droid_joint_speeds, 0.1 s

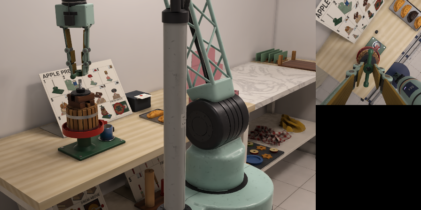R joints -3 17 107 0 56 58, 672 32 338, 0 0 -100, -82 -57 0, 33. Torso joints 64. Base. Camera -640 832 683, 70 -64 -31, -68 -73 -1

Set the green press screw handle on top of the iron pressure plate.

[0.00, 0.03, 0.05, 0.00, -0.08, 0.00, 1.00, 0.000, 0.000, 0.000, 0.00]
